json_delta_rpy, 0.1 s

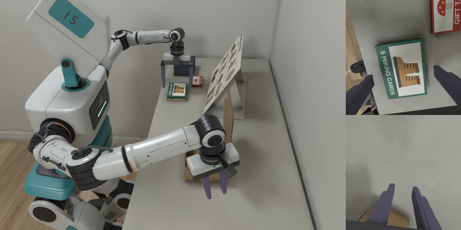R 576 -309 163, 10 15 -98, -91 -38 -15, 36. L 377 463 50, -1 -15 -99, 100 2 -1, 126. Base. Camera 548 -935 893, -11 80 -59, 99 12 -3

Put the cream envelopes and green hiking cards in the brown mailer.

{"left": {"position": {"x": -0.2, "y": 0.1, "z": -9.6}}}
